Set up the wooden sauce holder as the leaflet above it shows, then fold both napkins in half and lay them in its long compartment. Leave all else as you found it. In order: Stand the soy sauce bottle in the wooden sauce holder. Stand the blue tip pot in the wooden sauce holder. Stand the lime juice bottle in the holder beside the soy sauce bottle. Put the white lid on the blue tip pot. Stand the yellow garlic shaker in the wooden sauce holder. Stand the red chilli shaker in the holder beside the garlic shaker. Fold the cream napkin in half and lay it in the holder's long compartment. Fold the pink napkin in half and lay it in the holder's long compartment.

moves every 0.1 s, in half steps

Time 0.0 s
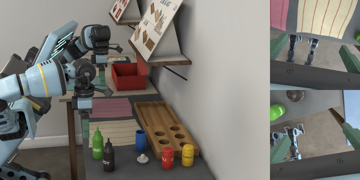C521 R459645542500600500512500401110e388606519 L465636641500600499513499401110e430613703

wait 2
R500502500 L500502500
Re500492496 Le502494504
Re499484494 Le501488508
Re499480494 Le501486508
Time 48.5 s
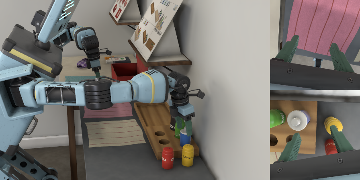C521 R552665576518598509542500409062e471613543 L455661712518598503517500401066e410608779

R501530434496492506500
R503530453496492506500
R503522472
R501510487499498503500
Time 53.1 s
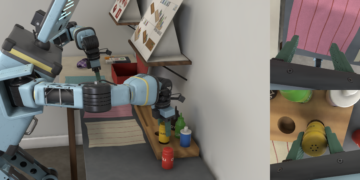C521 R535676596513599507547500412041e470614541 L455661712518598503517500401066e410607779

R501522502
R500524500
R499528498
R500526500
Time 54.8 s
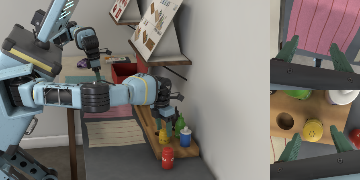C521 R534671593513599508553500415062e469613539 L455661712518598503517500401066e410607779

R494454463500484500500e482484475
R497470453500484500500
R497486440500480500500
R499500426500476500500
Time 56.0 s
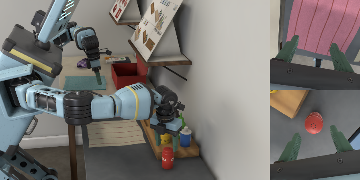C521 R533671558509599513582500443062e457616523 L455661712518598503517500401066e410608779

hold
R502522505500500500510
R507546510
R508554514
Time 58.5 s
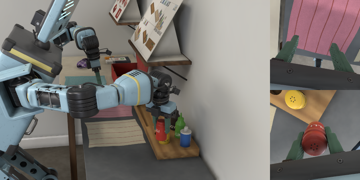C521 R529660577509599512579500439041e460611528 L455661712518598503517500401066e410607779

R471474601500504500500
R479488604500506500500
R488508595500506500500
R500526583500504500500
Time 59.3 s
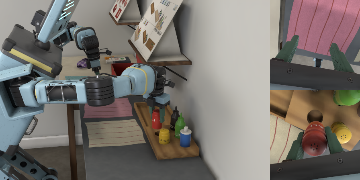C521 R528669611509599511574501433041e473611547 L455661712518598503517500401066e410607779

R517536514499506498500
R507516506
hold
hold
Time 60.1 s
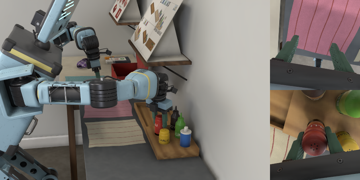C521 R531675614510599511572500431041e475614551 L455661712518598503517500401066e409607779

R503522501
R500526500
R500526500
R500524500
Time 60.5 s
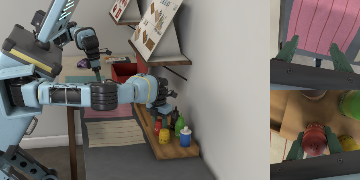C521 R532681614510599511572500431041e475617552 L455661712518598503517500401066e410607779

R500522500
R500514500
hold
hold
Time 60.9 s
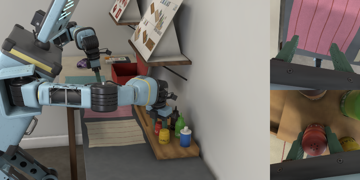C521 R532683614511599511572500431041e475619552 L455661712518598503517500401066e410607779

R500502500500500500521 L500500500500500500484
hold
hold
L500500500
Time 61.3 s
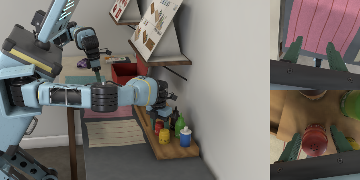C521 R532683614510599511572500431062e475619552 L455661712518598503517500401050e409607779

R499490498500496500500 L503502492500494500500
R497474497500492500500e499484498 L509504476501484502500
R496460495499486503500e497474499 L516506462499476503500
R493452494497484503500 L519508454499470503500
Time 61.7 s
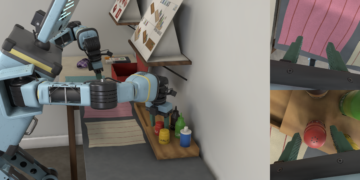C521 R531677614509599511577500437062e475616551 L458662707516599505530500405050e416606775

R491450495498482501500 L519510450498466505500
R489450494498478501500 L518510448498466505500
R488452492496478502500 L518508448497466503500
R485458496497478503500 L519508450497466503500
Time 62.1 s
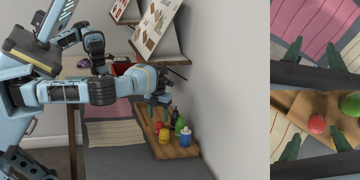C521 R528666612506599510586500449062e474611550 L462664695511599507553500415050e429604765

R481466497497478503500 L518508452497466503500e545492454
R478474495496478502500 L517508455497466503500e538488457
R475482494496478502500 L514506459495466502500
R473488494496478502500 L512504464495466502500
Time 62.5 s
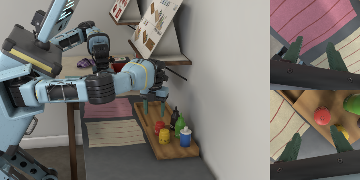C521 R523661611503600508594500465062e473609548 L465666686506600506573500432050e437602756

R470496496496478502500 L511506466496464502500
R465500496496478502500 L512506468496464502500
R457506493496478502500e489492481 L512504468496466502500
R451508494498478501500 L512504468496466502500
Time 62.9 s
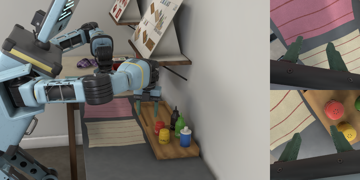C521 R515662610501600506598500481062e471608545 L468667679502600505589500454050e442603750

R445508494498478501500 L512506464498466501500
R441512491496478502500 L515506460498466501500
R437514491496478500500 L517506460497464499500e519492463
R438514493496478500500 L515506460497464499500
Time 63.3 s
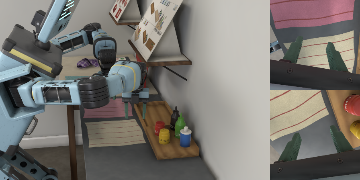C521 R502665609501600503600499497062e468609539 L471668670501600504598500479050e447602742

R439514492496480502500 L515506460497466499500
R444514492498480501500 L515506460496466500500
R450514492498482501500e488496483 L514506463496466500500
R457514493498484501500e491494491 L511506471497470499500
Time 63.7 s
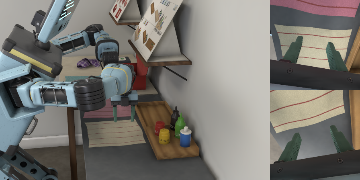C521 R490668607500600501599500512062e465609534 L474669662500600501600500505050e450603735

R464512494498488501500e494502492 L508506479497474499500
R470510496498490501500 L507506486497478499500
R480508496498492501500 L503504492497486499500
L501502497500494500500
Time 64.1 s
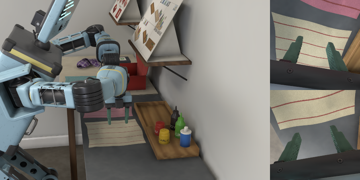C521 R485670606500600500598500519062e464610533 L475670660500600500598500518050e451603732

R498500501
hold
hold
R499534498500500500488 L497532499
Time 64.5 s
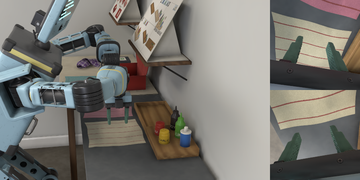C521 R485670606500600500598500519061e464610533 L475671660500600500598500519050e452603732

R499568498 L494566501
R501580497 L494580501
R501574497 L496574502
R499564498e504524500 L495564502
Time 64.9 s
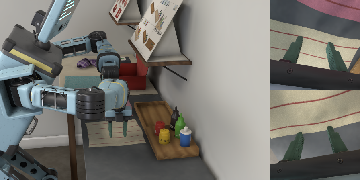C521 R485687606499600500598501519050e465617533 L474687660499600500598500519050e454611731

R497552499e503516503 L496550500e505524498
R500540500 L498540501e503512497
R500532500 L502530499
R497522499 L498522501
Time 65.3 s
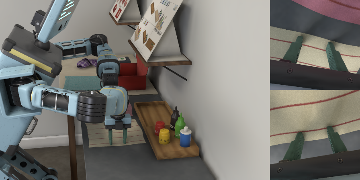C521 R485694606500600500598500518050e466621534 L473694660500600500598500519050e455615730

L500510500
hold
hold
R500508500501500502490 L500510500500502500490
R500508500501500502490 L500510500500502500490
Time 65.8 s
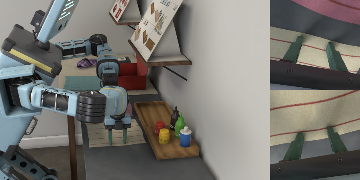C521 R485694606501600500598499518042e466621534 L473694660500600500598500518049e455616730

R499508498501500502490 L500510500500500500490
R499508498501500502490 L503510501500500500490
R499510498498500501490 L503510501500500500490
R499510498498500501490 L503510501500500500490
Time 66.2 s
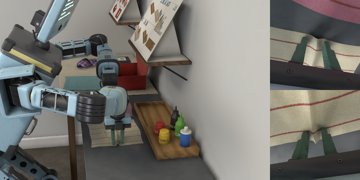C521 R485694606501600500598499518025e466621534 L473694660500600500598500518032e455616730

R500508500501500502490 L501510502500500500490
R502508499501500502490 L501510502500500500490
R502508499501500502492 L501510502503500501490
R499510498498500501493 L503510501503500501492
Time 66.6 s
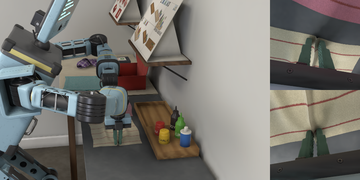C521 R485694606500600500598499518008e466621534 L473694660500600500598500518015e455616730

L503510501500500500492
L501510502
R499508498501500502500
hold
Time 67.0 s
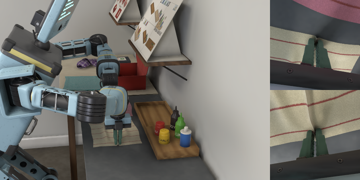C521 R485694606501600500598499518006e466621534 L473694659500600500598500518006e455616730

hold
hold
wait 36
R499476498500500496500 L501478502502500495500
R499442498502500490500 L502444504504500489500
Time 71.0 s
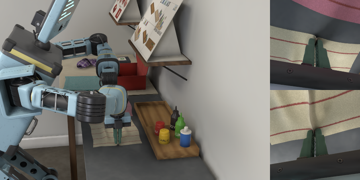C521 R485691606503600500598497519005e466620533 L473691660503600500598497518005e454615731

R502414505504500485495 L504414505503500483495
R505408511503500481500e489454494 L507408510503500481500e481430511
R515416528503500477500e500454509 L517414528505500476500e474432520
R527430545505502472500e510458528 L527428545505500472500
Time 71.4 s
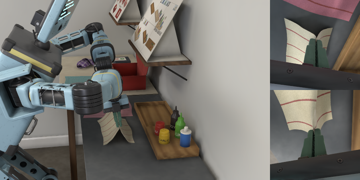C521 R487672610519598503597481518002e464611532 L476673664519598503596481518002e450601734

R536448561506502469500 L539446562506502469500
R542458573507500466500 L545460572508502468500
R546466578507500466500 L548466577507500466500
R548470577507500466500 L548470577507500466500
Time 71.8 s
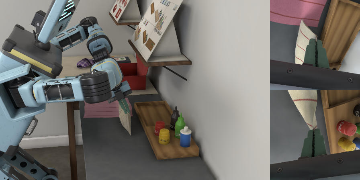C521 R496663625542590507589457516002e469606543 L486664679542590507589457516002e442595745

R554474572508500464500 L555474574508500464500e466494546
R563478566508502464500 L564478565508500464500e473498536
R575486554508502468500 L575484554506502469500e483506525
R582494542505500472500 L583492544506500473500
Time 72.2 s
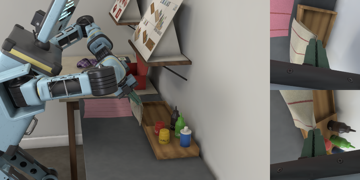C521 R511659638563577511576436513002e474604556 L500659693563577511576436513002e436595754

R589498528504498474500 L589496532506500473500
R592504520505500476500e510518522 L590502521505500476500
R595506516505500476500e509518520 L592504515505500476500
R594506515505500476500e510524522 L594504515505500476500
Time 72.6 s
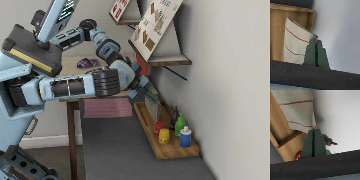C521 R531659643576564513563423511002e477608562 L520659697576564513563423511002e439600753

R593506513505500476500e510526522 L592506515503502477500
R589506513504500479500 L588506515504502479500
R575506510503500481500 L573504511503500481500
R556506508502500486500 L556504508502500486500
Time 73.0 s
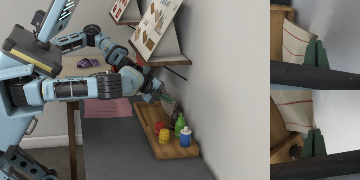C521 R548660646584552514551415509002e479613567 L538661701584552515552415509002e444607749

R531504501 L529500502500500491500
R511502500501500497500 L509500500500500496500
hold
hold
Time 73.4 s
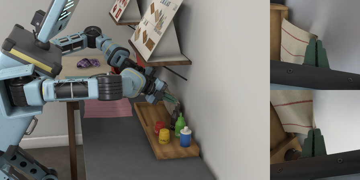C521 R551660647585550515549413508002e479615568 L540660701586550515549413508002e445609748

L500500500
hold
hold
R497502499 L497502499e502494495
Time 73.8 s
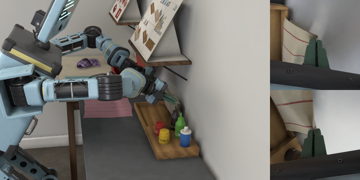C521 R551660646585550514549413508002e479615568 L540661701585550515549413508002e445609748

R488520497499500503500 L488520499499500503500
R478538495498500505500 L478538495499500507500
R469548494499500512500e500508496 L469548494497500512500
R463548495497500519500 L463550495497500519500
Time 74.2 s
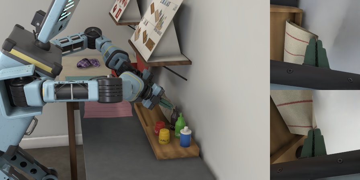C521 R545668645582555514555417509002e479617567 L535669700582556514555417510002e445610748

R457546493496500521500 L457548493496500521500
R457548491495500524500 L457548491497500523500
R457546491495500524500 L457546491495500524500
R457542493495500524500e500504496 L457544493495500524500e500498500
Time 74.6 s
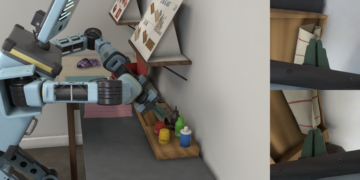C521 R536678644571569512568428511002e479619566 L526679698571569512568428512002e445611749

R460538494494498527500 L460538494494500527500
R464532494494500531500 L464532492494500531500
R467528495495500533500 L466528493495498533500
R467532495494500531500 L466530493494500531500
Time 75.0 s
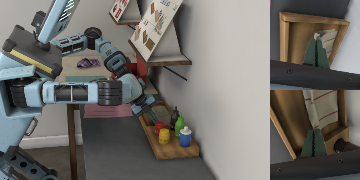C521 R528685643554584509582445514002e479619566 L518686697554584510582445514002e445611749

R471526493494500527500 L472526495494500527500
R476520495496500521500 L479520496496500521500
R487510499499500512500 L488512497497500512500
R496504500
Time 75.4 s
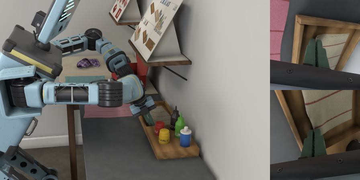C521 R524689642543590507589456515002e479621567 L514689696543590507589457515002e446612748

hold
L500500500
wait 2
R500500500500500500515 L500500500500500500515
hold
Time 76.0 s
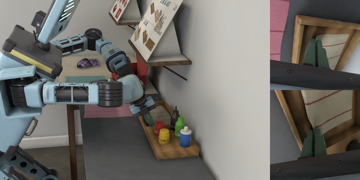C521 R524689642543590507589456515009e479621567 L514689696543590507589456515002e446612748

hold
hold
R499496498 L498496501
R492478497499500503500e498482495 L490476498501500502500
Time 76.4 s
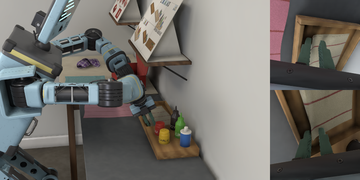C521 R524689642543590507589456515017e479621566 L514689696543590507589457515017e445612749

R481456497e496466495 L480456496500500504500
R470444496500500504500 L469446494501500506500
R460444494500500509500 L460446494499500507500
R446452496497500512500 L446450498498500510500
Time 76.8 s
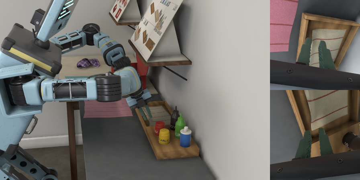C521 R518678641539592507590460515017e478614564 L507679695539592507590460515017e443605750

R434450505497500512500 L435450507497500512500
R426462527498500516500 L428462526497500517500
R426478544497502519500e502478543 L430478545497502519500
R430492558496504520500 L434490558497502519500e448496550
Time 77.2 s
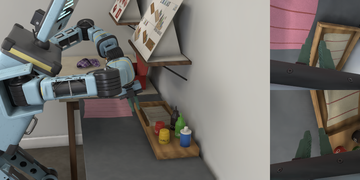C521 R503670646529596506594470515017e478608567 L493671700529595505594470515017e434601759

R433496565495502518500 L437496565497502519500e444500551
R434496567497502517500 L440496566497502519500e443504550
R433500565499502518500 L438502567497502519500e441512549
R435500564499504518500 L440500566497502519500e439512545
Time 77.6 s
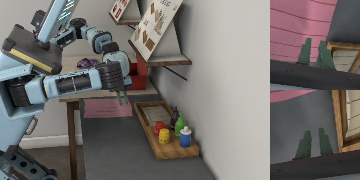C521 R488670660517599503598483514017e479607582 L479670714517599503598483514017e421602771

R435500564497502517500 L440500566497504519500e437512541
R438498561497502517500 L443500563498502516500
R440498558498502516500 L447500557498502514500
R451498548499502512500 L455500546498502514500
